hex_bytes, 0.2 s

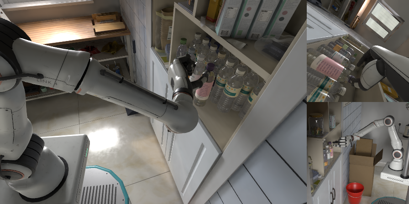R 184 405 563, 76 3 65, -65 -1 76, 33, tips 21 29 176, 22 104 178, 8 62 106, -14 57 93, -30 55 85. Base. Camera 613, 1 73 69, 100 -1 0

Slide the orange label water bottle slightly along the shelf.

82D9DF8588EA802800C14800800800800800800800800800800800800800800800800800800
